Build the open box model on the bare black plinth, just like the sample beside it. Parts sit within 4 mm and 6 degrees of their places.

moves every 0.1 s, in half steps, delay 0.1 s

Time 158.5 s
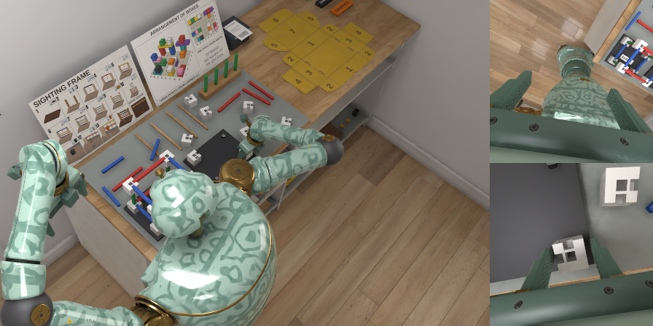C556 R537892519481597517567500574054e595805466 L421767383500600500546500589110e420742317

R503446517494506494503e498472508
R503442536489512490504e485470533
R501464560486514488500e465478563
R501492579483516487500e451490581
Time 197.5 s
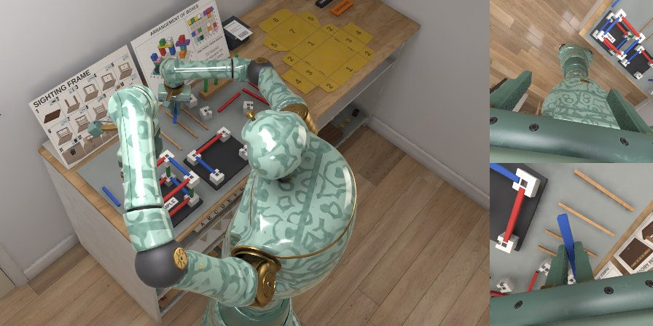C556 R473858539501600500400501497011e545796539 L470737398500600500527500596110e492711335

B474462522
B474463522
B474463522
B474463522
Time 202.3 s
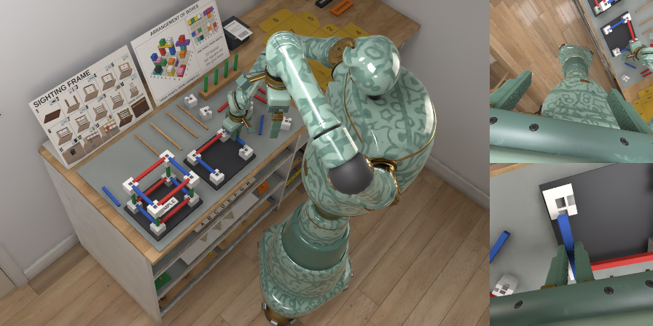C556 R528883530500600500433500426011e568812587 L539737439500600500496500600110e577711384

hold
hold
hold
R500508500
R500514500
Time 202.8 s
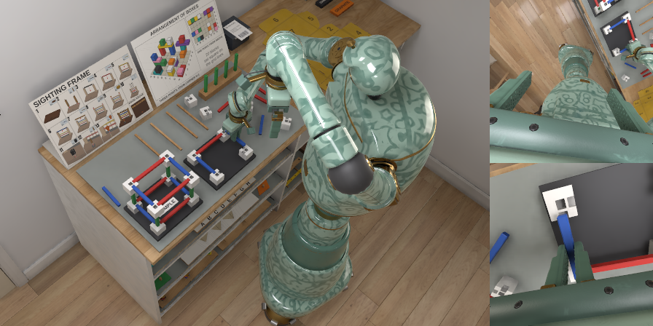C556 R528883530500600500433500426011e568813587 L539737439500600500496500600110e577711384

R502516499
R503516501
R501514502
R500510500
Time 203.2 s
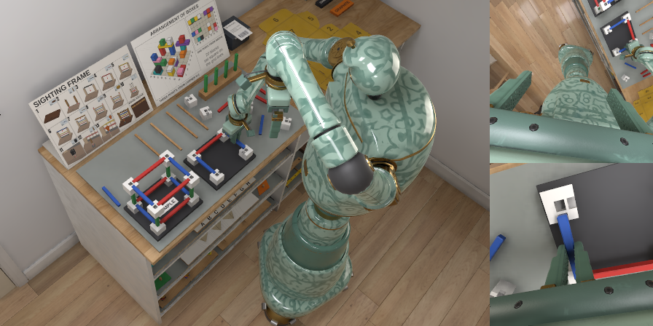C556 R528887530500600500433500426011e568814586 L539737439500600500496500600110e577711384

R500510500
R500510500
R502506499
hold
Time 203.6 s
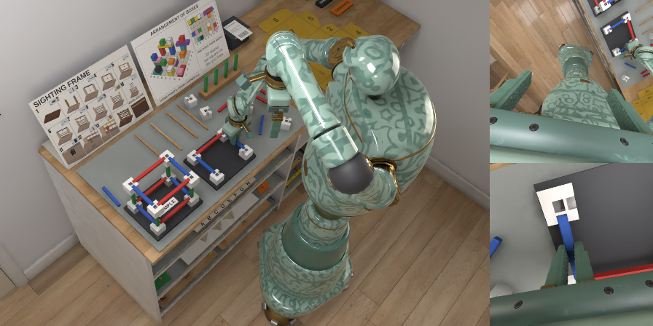C556 R528889530500600500433500426011e569815586 L539737439500600500496500600110e577711384

hold
hold
R500500500500500500517
hold
hold
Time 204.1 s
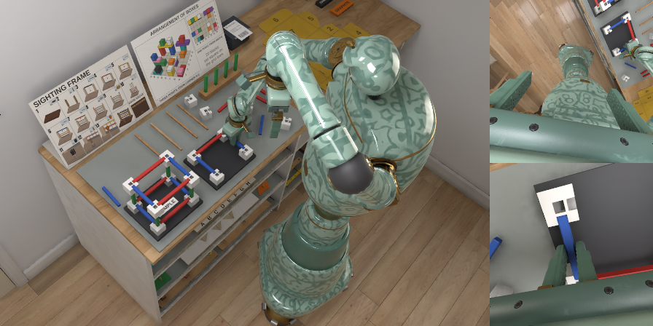C556 R528889530500600500433500426028e569815586 L539737439500600500496500600110e577711384

hold
R501486502
R503462505
R508452525
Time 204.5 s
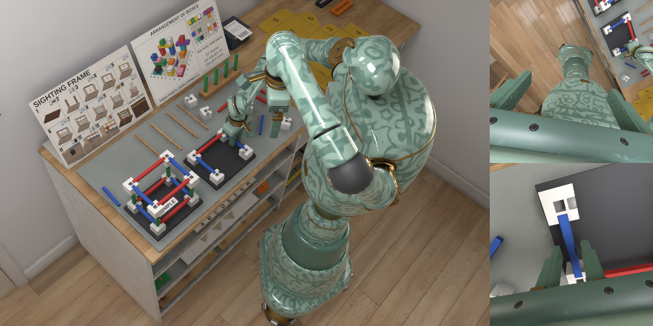C556 R528885530500600500433500426028e569813587 L539738439500600500496500600110e577711384

R520460560
R532476584500498500500
R536492595
R534504596500500500503
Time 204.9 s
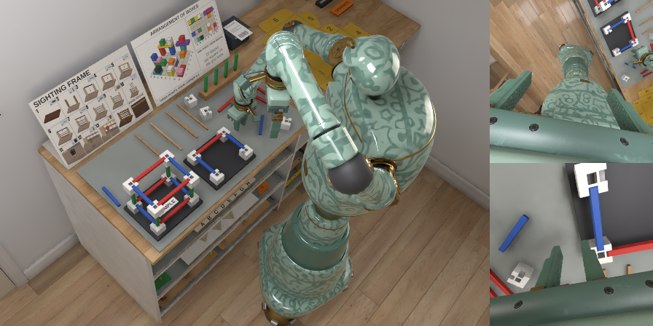C556 R534880547500600500434500425028e579804599 L539737440500600500496500600110e577711384

R533508597
R534510596499498498500
R536510598
R533508597
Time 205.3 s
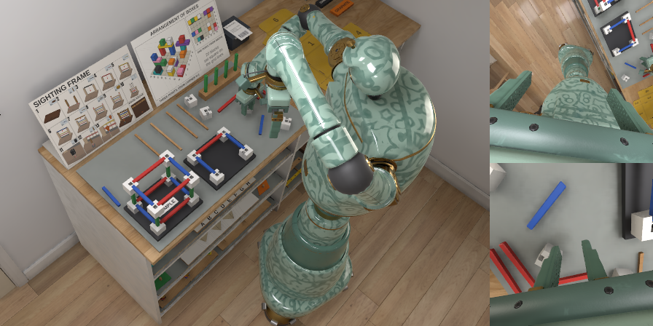C556 R541882568500600499434500425031e591792607 L539738439500600500496500600110e577711384

R533508597
R534508596
R536508598
R534510596500498500500
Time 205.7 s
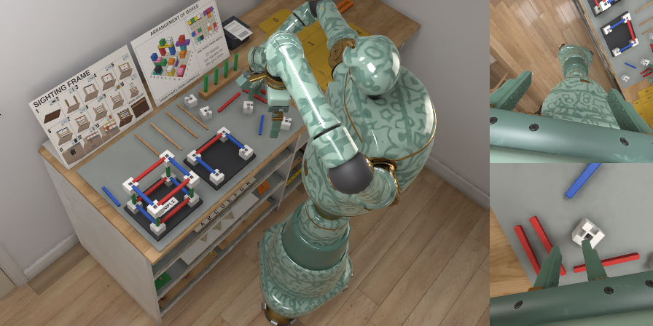C556 R548884590500600499434500425031e599782611 L539737439500600500496500600110e577711384

R533512594
R527518580
R518530552
R511528526
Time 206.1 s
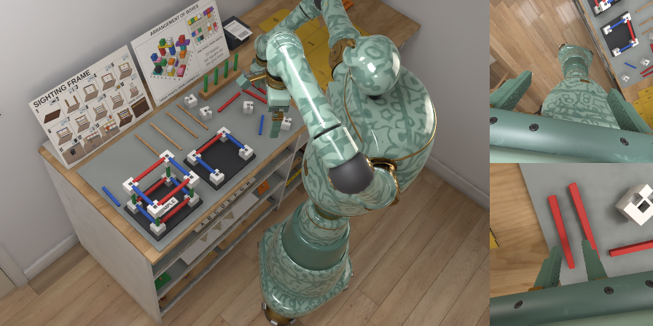C556 R554888607501600499435500424031e601779612 L539737440500600500496500600110e577711384

R503514510
hold
hold
hold
hold
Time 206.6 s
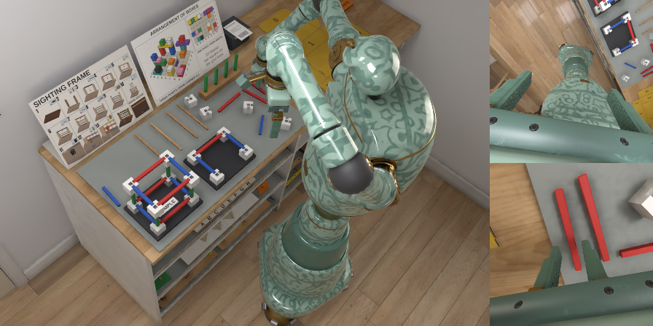C556 R555890608500600499435500424031e601780611 L539737439500600500496500600110e577711384

R502514499
R501528497503500501500
R501532497
R500530500500500500500
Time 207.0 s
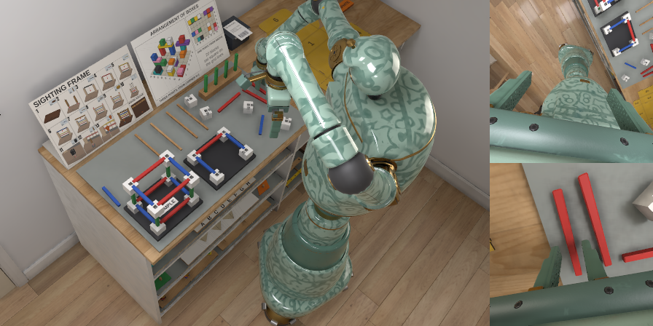C556 R555895608500600500435500424031e599784611 L539737439500600500496500600110e577711384

R500522500
R500512500
hold
R502500499
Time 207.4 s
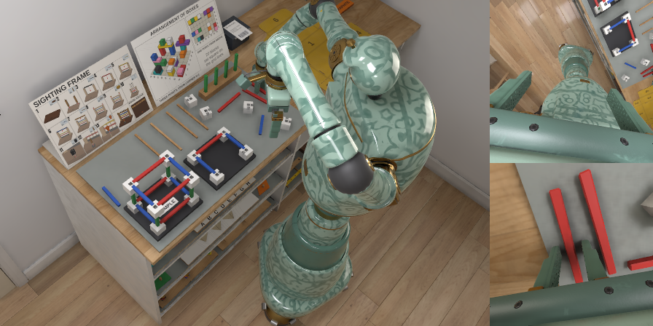C556 R555899608500600500435500424031e599787610 L539737439500600500496500600110e577711384

R502500499500500500469
hold
hold
R500498500
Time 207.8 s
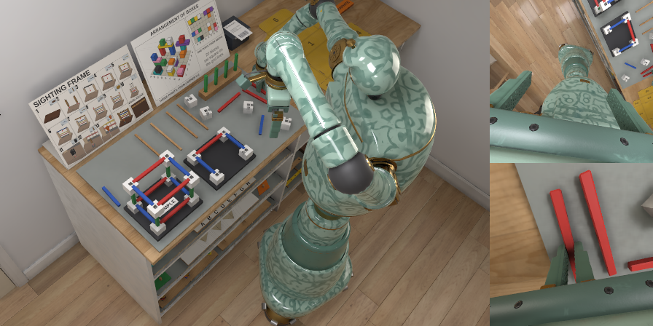C556 R555899608500600500435500424011e599787610 L539737439500600500496500600110e577711384

R500494500500502500500
R498476492500508500500
R495456480500516500500
R488454453500526500500
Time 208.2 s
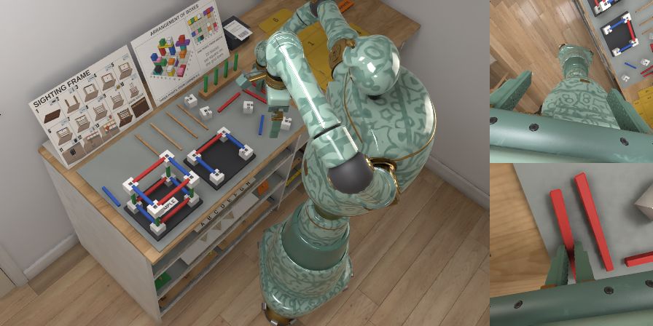C556 R554894606500600500430500429011e600783611 L539737440500600500496500600110e577711384

R481462430500534500500
R477474418500538500500
R475484417500538500500
R475488412500538500500
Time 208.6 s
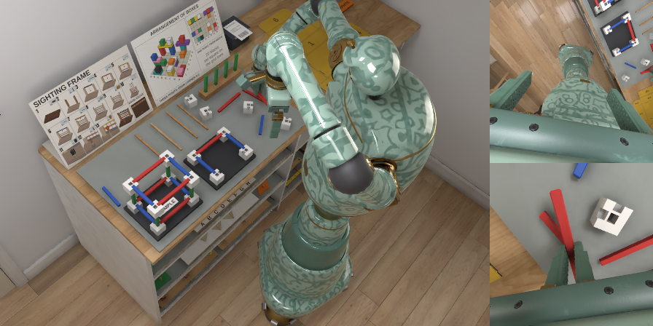C556 R549887589500600501413500450011e598784611 L539738439500600500496500600110e577711384

R477490411499536498500
R476490414497536499500
R476490414498538501500
R476490414500538500500e463540481
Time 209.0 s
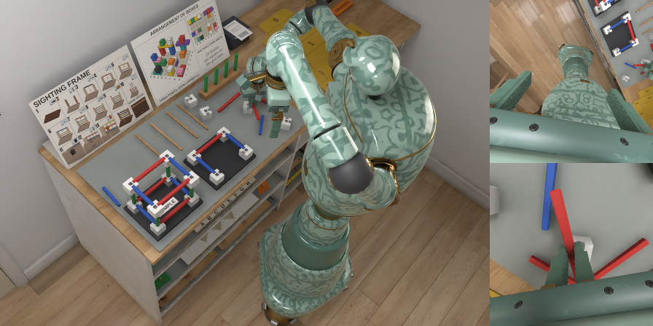C556 R544885570500600500403500476011e592793608 L539737439500600500496500600110e577711384

R475490412500538500500e457544475
R475488412500538500500e456546470
R478488413500538500500e454544467
R478490413500538500500
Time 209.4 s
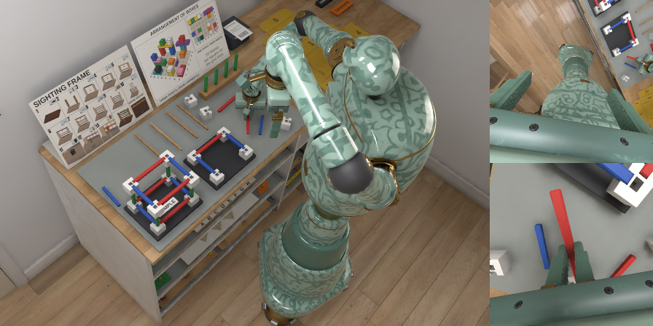C556 R539883550500600500400500505011e582803601 L539737439500600500496500600110e577711385

R477490416500538500500
R476490414498538501500
R475490412498538501500
R476490414500538500500
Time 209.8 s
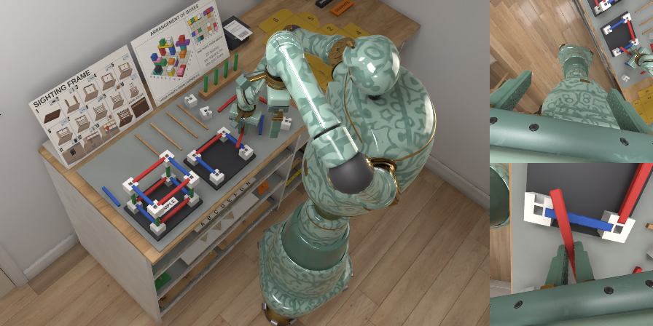C556 R533881531500600500406500534011e571811591 L539737439500600500496500600110e577711385

R478490413500536500500
R475490412500536500500
R477494416500536500500
R482510436498532501500
